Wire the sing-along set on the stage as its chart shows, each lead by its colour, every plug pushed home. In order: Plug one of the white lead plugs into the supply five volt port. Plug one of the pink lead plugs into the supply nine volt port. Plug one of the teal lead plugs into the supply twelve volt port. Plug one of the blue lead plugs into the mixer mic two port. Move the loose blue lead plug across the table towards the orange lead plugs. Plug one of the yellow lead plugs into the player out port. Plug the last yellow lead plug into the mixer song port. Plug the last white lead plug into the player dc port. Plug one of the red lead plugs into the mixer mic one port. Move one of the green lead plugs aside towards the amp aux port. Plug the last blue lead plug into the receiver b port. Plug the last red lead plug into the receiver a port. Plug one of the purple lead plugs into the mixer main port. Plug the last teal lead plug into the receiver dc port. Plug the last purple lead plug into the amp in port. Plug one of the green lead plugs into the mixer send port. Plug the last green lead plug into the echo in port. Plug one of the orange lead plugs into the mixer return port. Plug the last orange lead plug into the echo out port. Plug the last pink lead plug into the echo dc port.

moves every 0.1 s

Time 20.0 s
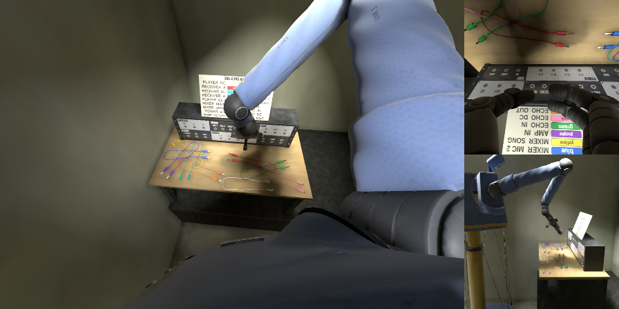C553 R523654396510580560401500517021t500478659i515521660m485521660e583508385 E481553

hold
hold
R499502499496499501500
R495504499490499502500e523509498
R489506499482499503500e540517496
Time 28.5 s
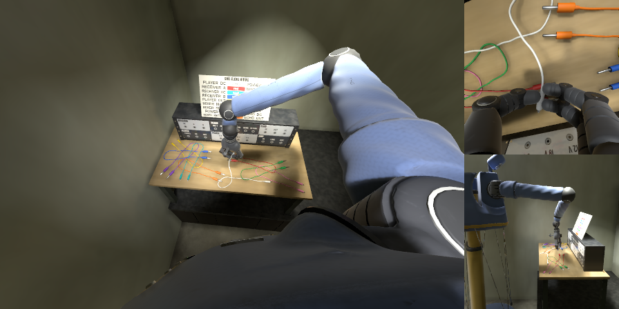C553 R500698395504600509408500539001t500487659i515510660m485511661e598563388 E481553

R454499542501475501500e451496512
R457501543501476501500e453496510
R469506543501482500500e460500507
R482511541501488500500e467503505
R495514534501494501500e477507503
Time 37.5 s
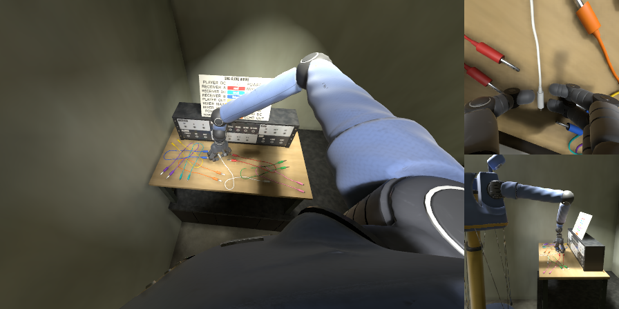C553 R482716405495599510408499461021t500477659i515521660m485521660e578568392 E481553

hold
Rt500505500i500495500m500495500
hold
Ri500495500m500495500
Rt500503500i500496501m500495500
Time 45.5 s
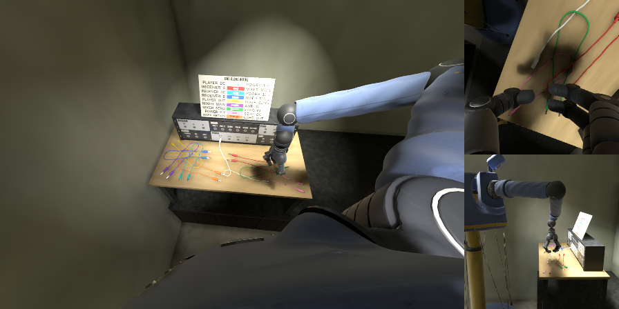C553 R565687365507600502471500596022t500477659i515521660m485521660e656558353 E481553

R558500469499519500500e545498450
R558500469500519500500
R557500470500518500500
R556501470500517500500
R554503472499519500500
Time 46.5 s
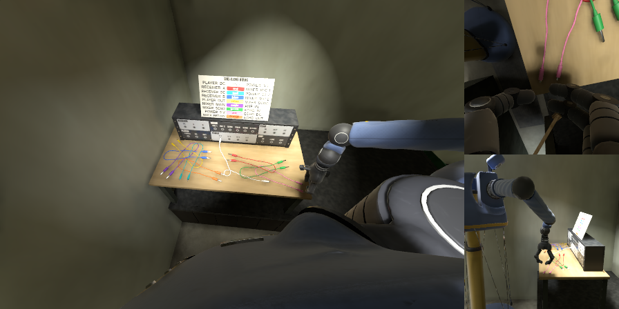C553 R607695343506600497538500593022t500477659i515521660m485521660e688557304 E481553

R501507500
R501503499500501500500
hold
hold
hold
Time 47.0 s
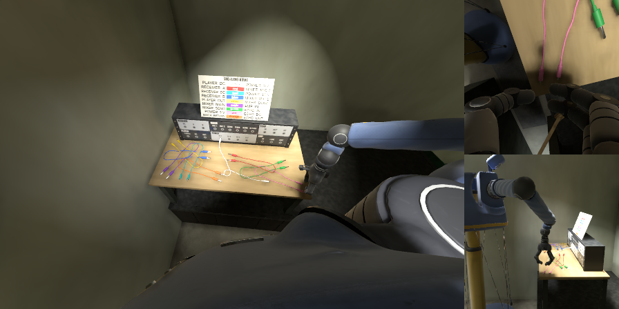C553 R607697343506600497542500591022t500477659i515521660m485521660e688557305 E481553

hold
hold
R501502500
hold
hold
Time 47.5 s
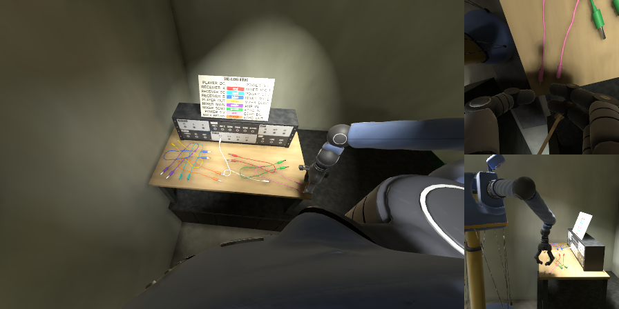C553 R606697343506600497542500591022t500477659i515521660m485521660e688557305 E481553

hold
R498509500502499499500
R494519502503497497500
R489531503505495496500
R487539504506494495500e477514546
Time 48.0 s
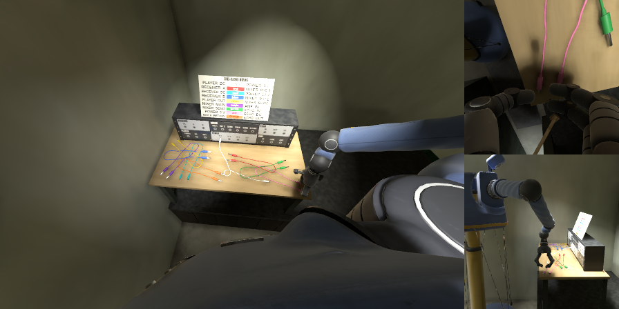C553 R603706344511599502537494593022t500477659i515521660m485521660e684560314 E481553

R491538502505496497500e479514537
R497529501e487512520
R501518498501500500500e494509509
R502510498
hold
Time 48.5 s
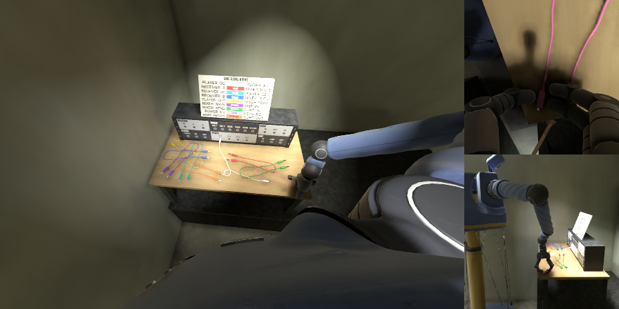C553 R601716345513599506534490593021t500478658i515521660m485521660e678565324 E481553

hold
hold
R501504501m500499500
R500505501497500501500t500503501i500496500m500495500
R499505501494500502500
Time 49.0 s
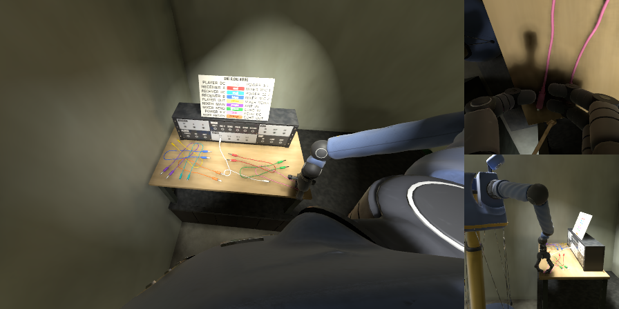C553 R601716345512599504534492594016t500480658i515519659m485519660e678565324 E481553

R499505501495501502500t500503501i500496501m500495500
R501505501t500503500i500497501m500495500
Rt500503500i500497501m500495500
Rt500504500i500497501m500496500
Rt500504500i500496501m500496501
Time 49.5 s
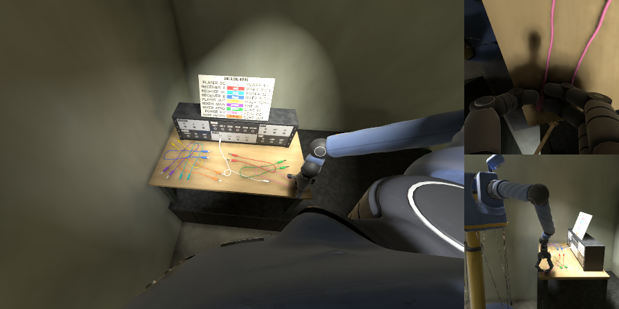C553 R600716345511599502535495594005t500484658i515513659m485512659e678565325 E481553

Rt500499501i500496501m500502501
Ri500496501
Rt500501500i500500501m500499500
Rt500503498i500499499m500497499
hold
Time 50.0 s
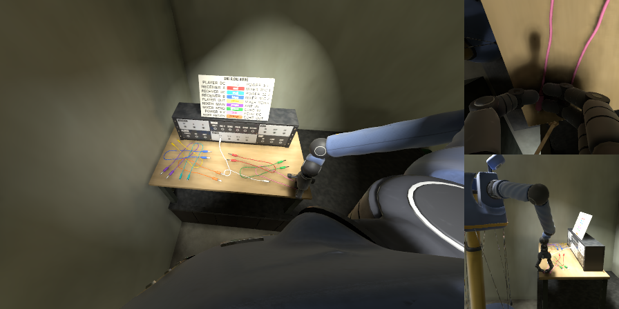C553 R600716345511599501535495594004t500484658i515511659m485511659e678565325 E481553

Rt500503499
hold
hold
R502496499
R502487499499499501500
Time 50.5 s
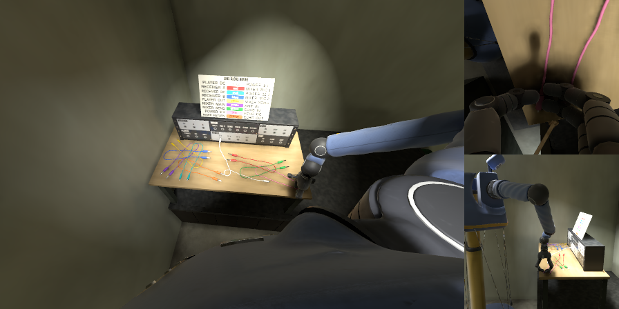C553 R600715345511599501535495594004t500485658i515511659m485511660e678564324 E481553

R499473501499497501500t500503499
R493464506499494500500i500498499m500497499
R479466518500484500500t500504498i500497499m500496499
R465477529499474500500
R456489537499467500500t500505498i500496499m500495498e467502552
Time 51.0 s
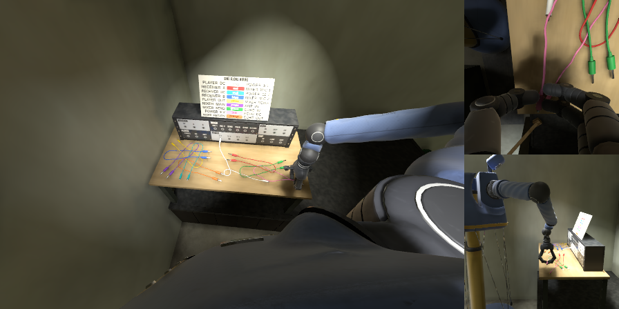C553 R589700354510599503507496600004t500485658i515511660m485511660e677562327 E481553

R454496540499465500500t500506497i500496498e461501556
R454500539499464500500i500495498m500494497
R454500538499464501500t500507497
R453500538499464501500t500507496i500495497
R454500538499465500500t500508496i500494497m500493497e456499545
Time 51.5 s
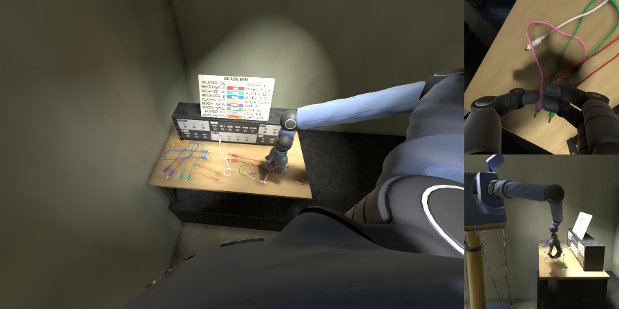C553 R567699373507600506450498586003t500485659i515511660m485511660e658563351 E481553

R453500539499464500500e454498543
R453500540500464501500t500509495i500493497m500492496e454498538
R454501539500465501500e454498535
R454500539500464500500t500510494i500493496m500491495e453497534
R456500540500465500500e452498531
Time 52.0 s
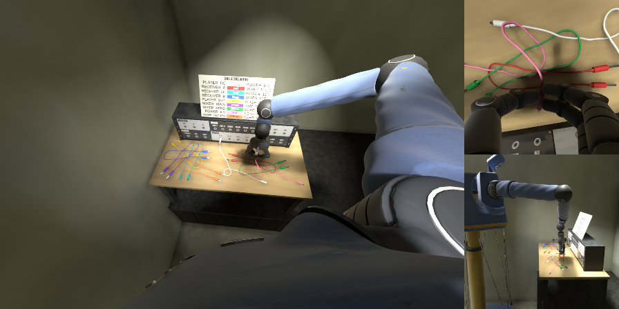C553 R539699396502600506405500531002t500486659i515510660m485511661e635562370 E481553

R459502541500467500500t500511494i500492496m500490495e451497529
R470508541500475500500
R482512540500484500500t500512493i500491495m500489494
R494513533500492500500
R501512525501497501500
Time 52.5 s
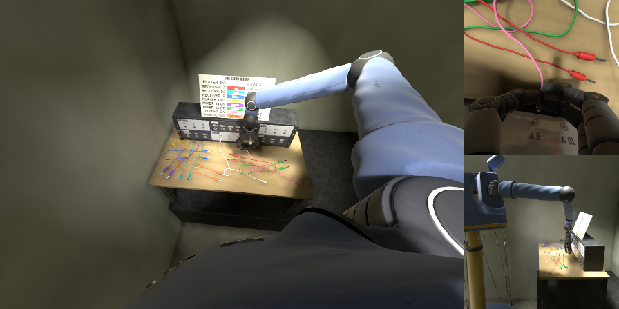C553 R528703416501600505400501498002t500486659i515510660m485511661e618563380 E481553

R504509516t500513492i500490494m500487493
R503506510
R502503505t500514491i500489494
hold
Rt500515490m500486492
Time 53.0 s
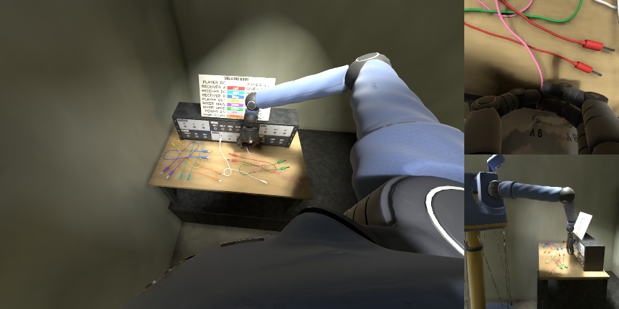C553 R528705420500600506400500498002t500486659i515509660m485511661e617564380 E481553

R501501499t500516490i500488493
Re492496504
Rt500517489m500485491
R501500500502500500500
R501499501505501500500i500487492m500484491
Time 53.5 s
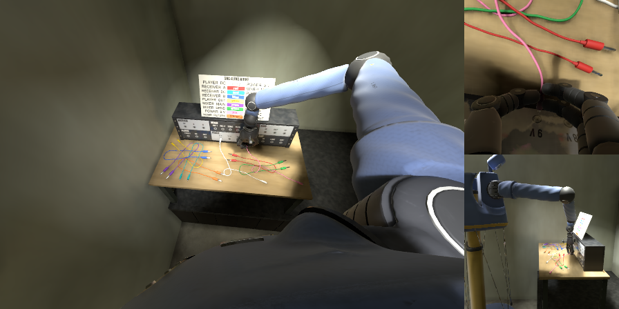C553 R528705420500600508400501498001t500486659i515509660m485511661e617563380 E481553

R502498501507501500500t500518488i500486492
R502498501507502500500
R502499502505501500500t500519487m500483490
R502500505
R502500506t500520486i500485491m500482489
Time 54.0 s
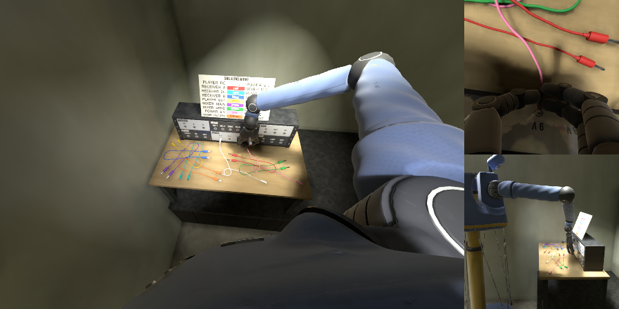C553 R529704422501599516400501500001t500486659i515509660m485511661e619563380 E481553

R501501506
R501501506
R502500506t500521485i500484490m500481488
R502499507
R502499510
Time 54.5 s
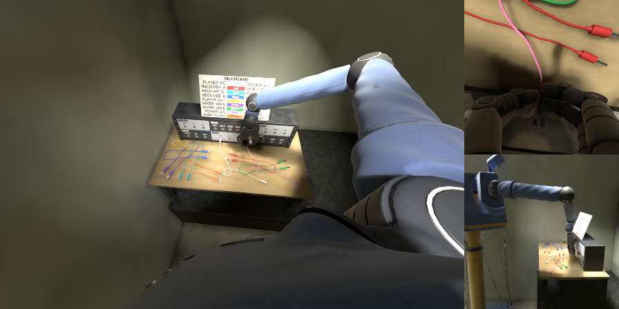C553 R529705425501599516400501499001t500486659i515509660m485511661e618564380 E481553

R502499512
R502499513
R502500511
hold
hold
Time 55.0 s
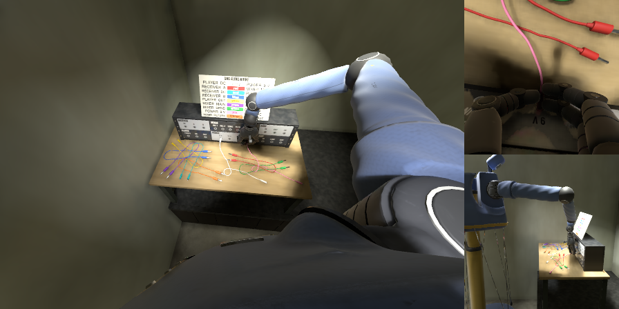C553 R529705427501599516400501499001t500486659i515509660m485511661e618564381 E481553

R502500509i500483490m500480488
R502500505500500500500t500519487i500486492m500483490
R502501500t500507494i500497497m500495495
R502501499500499500500t500495499i500508499m500506498
Rt500491501i500512501m500510499
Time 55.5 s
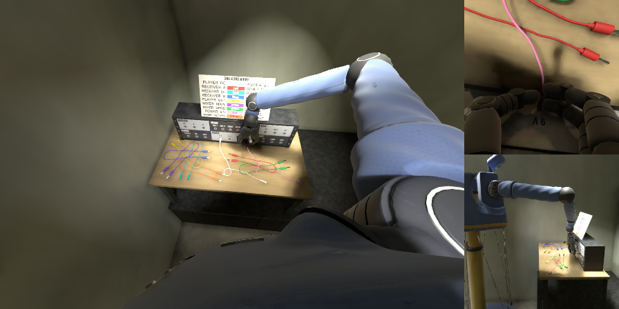C553 R529705426501599516400501499007t500484658i515513658m485514659e618564380 E481553

R501500499t500490501i500512501m500511500
Rt500494500i500507501m500506501
Rt500499499i500502500
hold
Ri500499500m500499500
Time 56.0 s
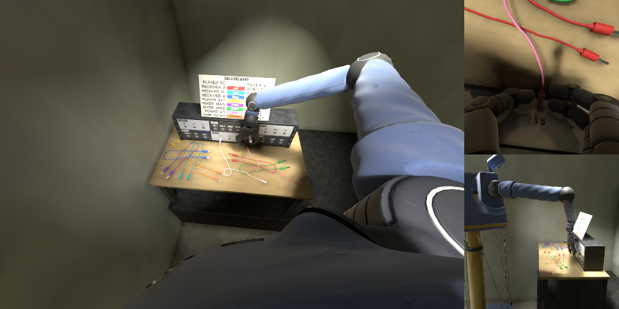C553 R529705425501599516400501499022t500477658i515522660m485522660e618564380 E481553

hold
hold
hold
hold
hold
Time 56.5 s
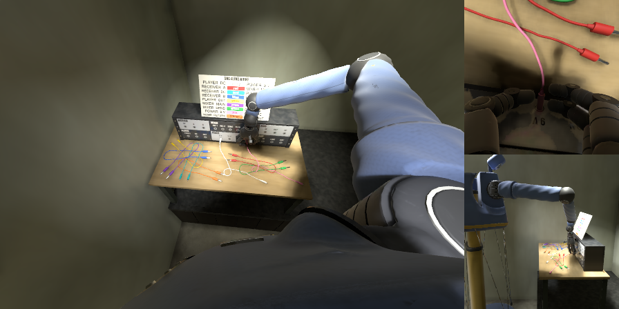C553 R529705425501599516400501499021t500477658i515521660m485521660e618564380 E481553

R501500499
hold
hold
hold
R501502500498502501500
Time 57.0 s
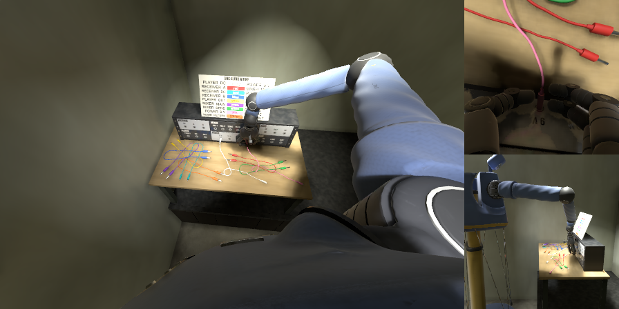C553 R529704425501599515400501499021t500477658i515521660m485521660e618564380 E481553

R501503502495504501500
R501504502494505501500
R501504502495505501500
hold
hold
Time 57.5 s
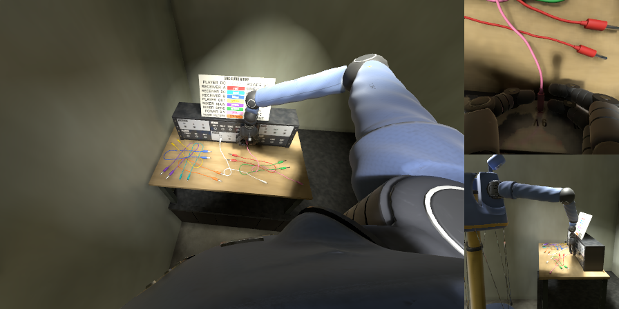C553 R529706426500600508400500506021t500477658i515521660m485521660e616565380 E481553

R501500499500500500500
hold
R501501500t500504500i500496500m500496500
Ri500495500m500495500
Rt500504500m500495500
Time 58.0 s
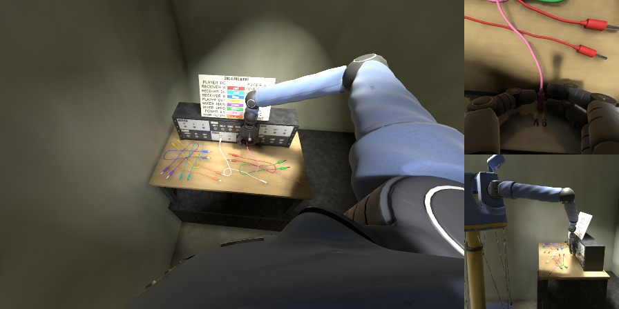C553 R529706426501600508400500506014t500481658i515517660m485517660e616565381 E481553

Rt500503500i500495500m500495500
Rt500503500i500495500m500495500
Rt500499500i500495500m500495500
Rt500498500i500495500m500500499
Ri500495500m500501499
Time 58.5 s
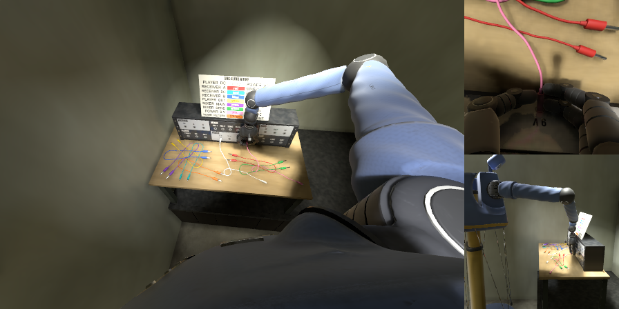C553 R529706426500600508400500506009t500481659i515511660m485514660e616565381 E481553

Rt500501500i500499500m500499499
Rt500509496i500495497m500492497
Rt500516491i500489493m500486493
Rt500521487i500484490m500482490
hold
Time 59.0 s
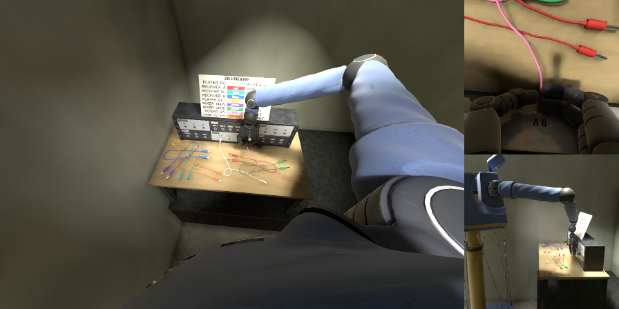C553 R529706426501600508400500506003t500485657i515509659m485512659e616565381 E481553

hold
R502500502i500484491m500482491e491498504
R502500504e491498504
R502501506e491499504
R502501508e491500504
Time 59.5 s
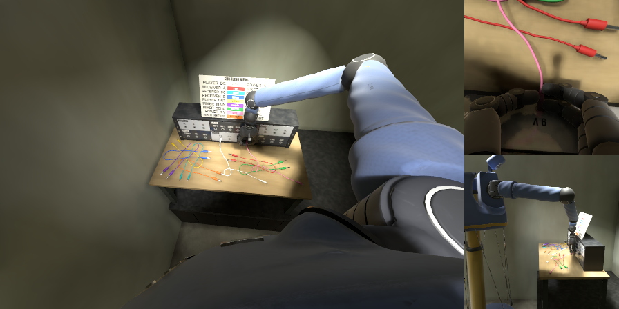C553 R529706427501600508400500506003t500485657i515509659m485512660e615565382 E481553

R503501510e491500504
R503501512e491500504
R503501512
hold
hold
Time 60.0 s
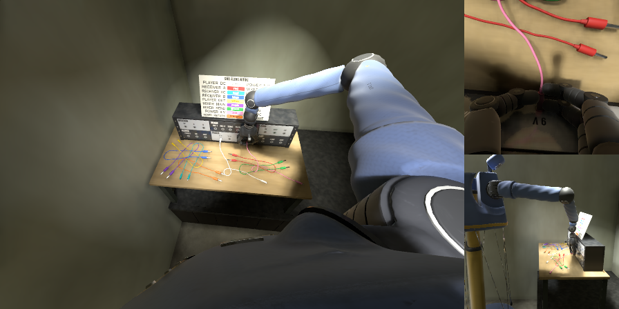C553 R529706428501600508400500506003t500485657i515510659m485512660e615565383 E481553

R503501505t500517489i500486491m500484491
R502501500t500508495i500496496m500494496
R502501499t500497500i500507500m500505499
Rt500492502i500511501m500509500
Rt500492502i500511501m500509501
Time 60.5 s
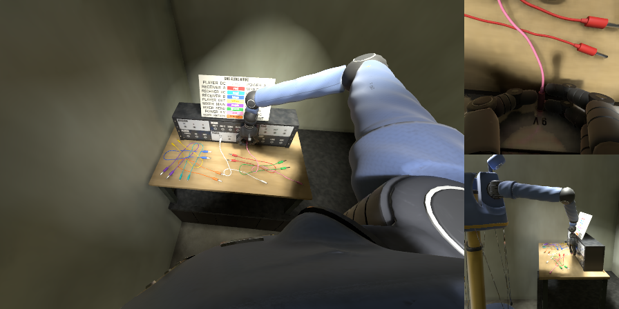C553 R529706427501600508400500506011t500482657i515515659m485516659e616565381 E481553

R501499498i500507501m500508501
R501491494t500498500i500502500
R500482488500498500500m500501500
R499474474500492500500t500501500m500499500e505483499
R496471460500484500500t500501500m500498500e509481497
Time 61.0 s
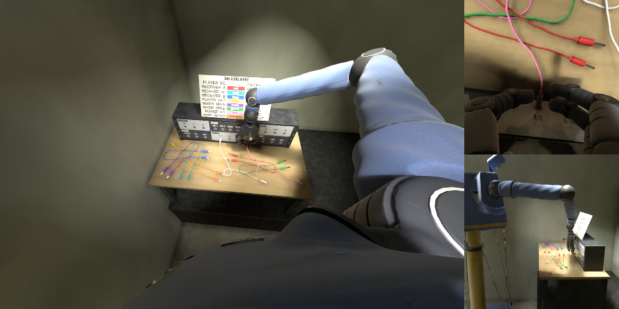C553 R528699421500600508400500501023t500477659i515522660m485523660e619561379 E481553

R486475451499474500500e503483500
R472481451499465500500e488486507
R458490459499459500500
R446495467499456500500
R442498470499454500500e444493522
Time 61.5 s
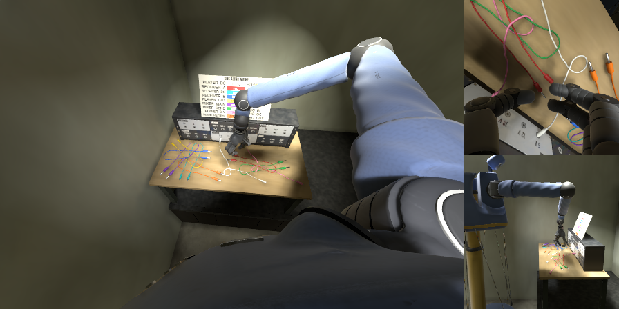C553 R507690397495600506424500434021t500478659i515522660m485521660e613555383 E481553

R441498471500453500500
R443497472500454500500
R444497470499455500500e436494517
R444497471499455500500
R442497471500454501500
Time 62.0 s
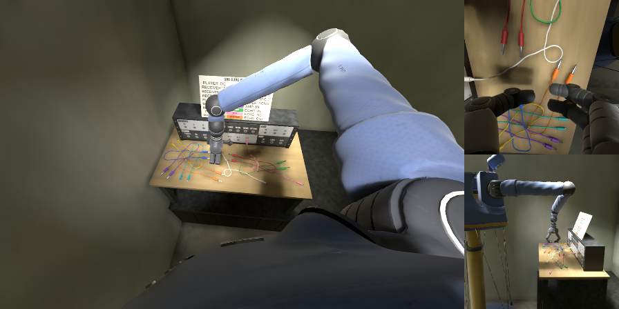C553 R477689382493600500499500400021t500478659i515522660m485521660e583552392 E481553

R442498472500454501500e426492508
R443497472500454501500e422488504
R443496472500454500500
R445497472500455500500
R450502474500455501500
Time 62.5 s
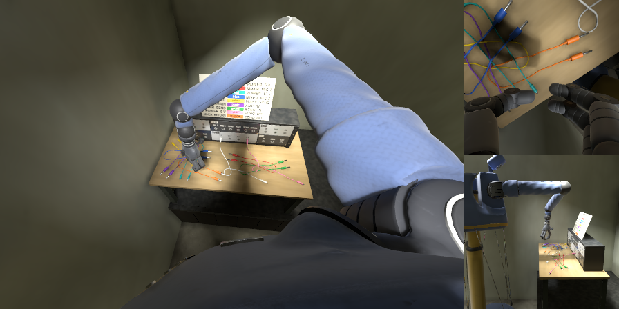C553 R446686368496600494574499433021t500478659i515522660m485521660e548545393 E481553

R460510479500458501500e435498491
R477517488500465501500e449500491
R491521495500472501500
R499518498500482501500
R502511500500490501500
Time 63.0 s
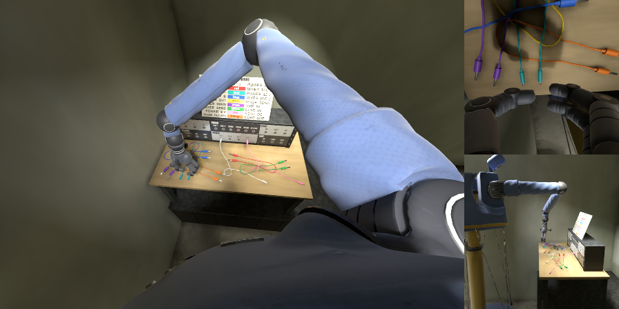C553 R437695363499600493598500479021t500478659i515522660m485521660e528546391 E481553

R501505500
hold
hold
hold
R502509502500499501500
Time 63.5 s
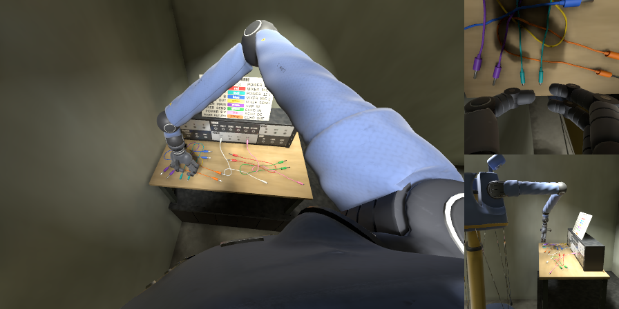C553 R437696363498600493598500481021t500478659i515522660m485521660e528546391 E481553

R502518506500499502500
R502531510500499503500
R501539511500499504500
R502537508500499503500e498537498
R502529504e502537498
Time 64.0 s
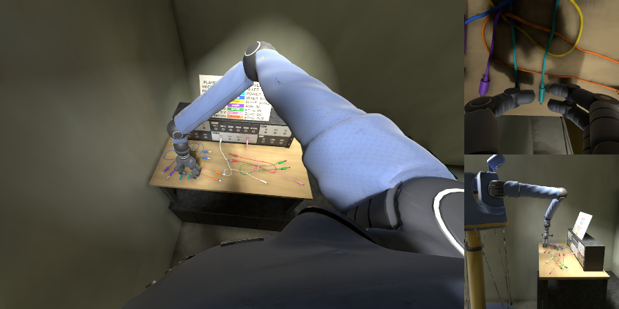C553 R437714368495600492598504483021t500478659i515522660m485521660e530560391 E481553

R502518501e500526498
R501510499501500501500
hold
hold
R501503499t500499501
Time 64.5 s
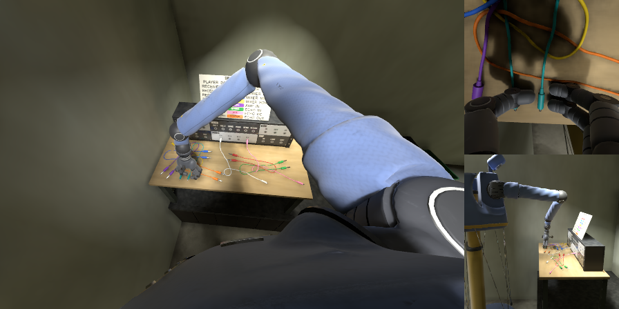C553 R437715368493599493598505483021t500478658i515521660m485521660e532565391 E481553

hold
Rt500503501i500496501m500496500
R501503499499499497500t500505500m500495500
R501503499499499494500i500495500m500495500
Rt500503500i500495500m500495500
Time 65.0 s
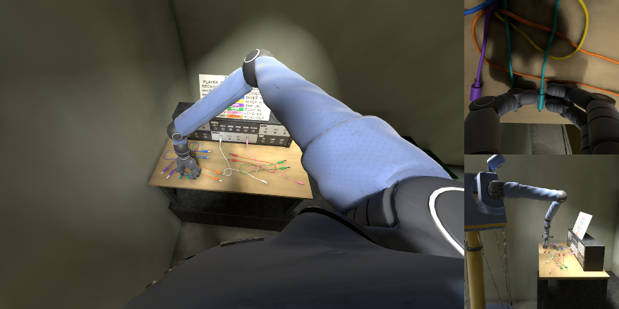C553 R437715368497600492599502484010t500484658i515517660m485516660e529565391 E481553

Rt500502501i500495500m500495500
Rt500502501i500495500m500495500
Rt500498501i500496501m500498500
Ri500496501m500501500
Rt500503498i500499499m500497498
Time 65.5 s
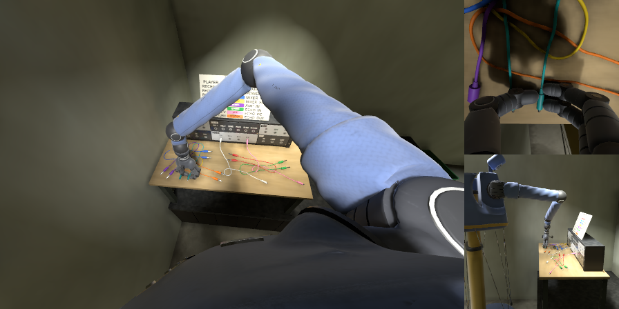C553 R437716368498600492599501484006t500483659i515510660m485513660e528565390 E481553

Ri500499499
hold
Rm500497499
hold
Rt500502499
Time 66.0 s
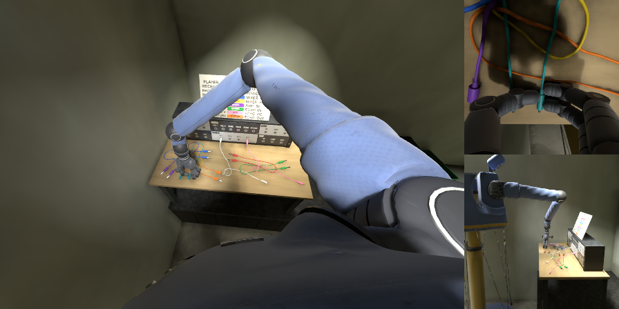C553 R437716368498600492599500484004t500485658i515511659m485512660e528565390 E481553

hold
hold
R501494499
R501485499
R503471500500503500500t500503499
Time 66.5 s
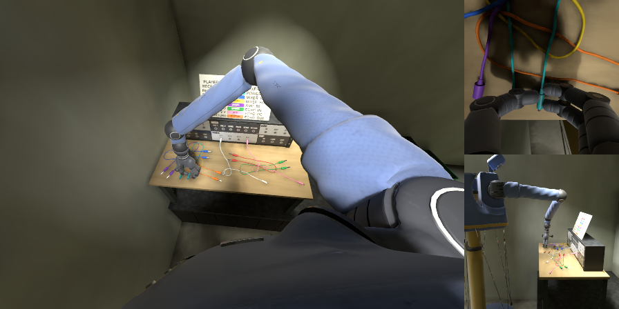C553 R437712368498600492599500483004t500485658i515511659m485512660e529563390 E481553

R507462502500508500500m500497499
R516465510499521499500t500504499i500498499
R526476516499534498500t500504498i500497499m500496498e528496505
R531488519498541499500t500505498m500495498e533506505
R531496520498543499500i500496499e535512503
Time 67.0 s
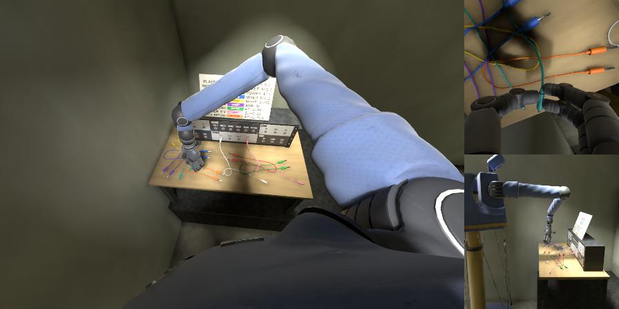C553 R448698375495600492577498437003t500485659i515511659m485512660e545557393 E481553

R531500520498543499500t500506497i500496498m500494498e534515501
R530500520499543499500t500507496i500495498m500493497e534514500
R531502519499543499500e534515499
R531500519499542500500e533514498
R531498520498542500500t500508495i500495497m500492496e533511497
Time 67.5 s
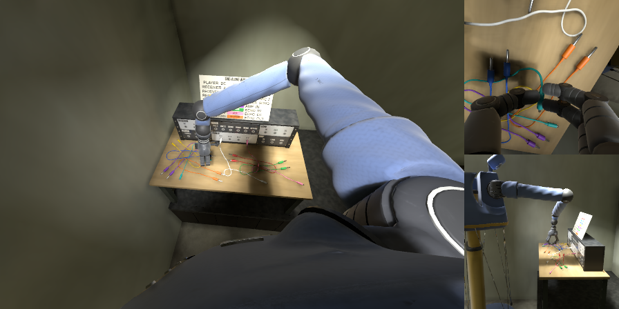C553 R461699385491599495517496401003t500485659i515510660m485512660e569565393 E481553

R531500519498542500500e531512496
R530500519498543500500t500509495i500494497m500491496e530511495
R531500519498543501500e530510494
R530500519499542501500t500510494i500493496m500491495e528507494
R531500519499542501500e527509493
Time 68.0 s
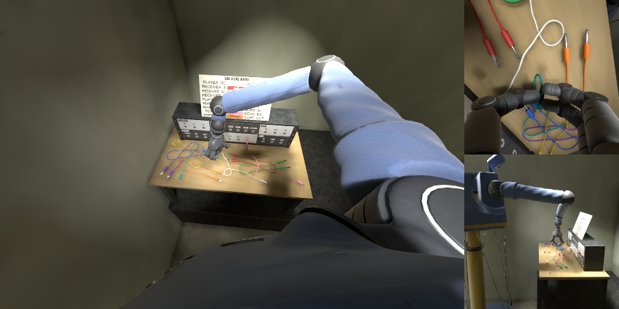C553 R478698396488599500436492423003t500486659i515510660m485512661e589569389 E481553

R530500519499543501500t500511493i500493495m500490494e524508493
R531501519499543502500e524509492
R530500520499543502500e522509492
R531502522500542502500t500513492i500492495m500489494e517508493
R525507529500533501500
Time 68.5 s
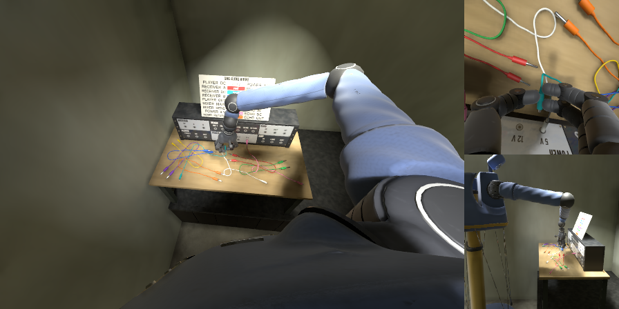C553 R492698406487599508402489483003t500486659i515510660m485512660e605574384 E481553

R519512534500523501500i500491494m500488493
R511514532500512500500
R506513525501504500500t500514491i500490494
R503509517
R502505510t500515490m500487493
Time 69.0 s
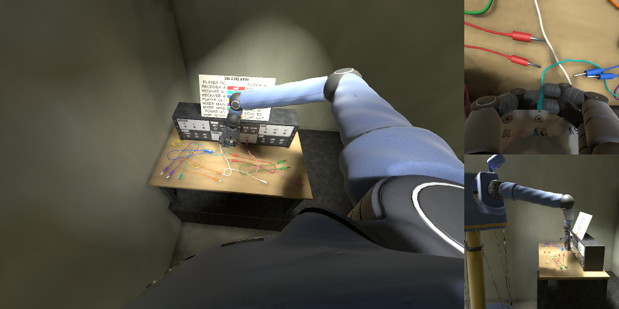C553 R498704421489599510401488505002t500486659i515510660m485512660e606577383 E481553

R502502504
R502502501t500516489i500489493m500486492
hold
hold
Rt500517488i500488492m500485491
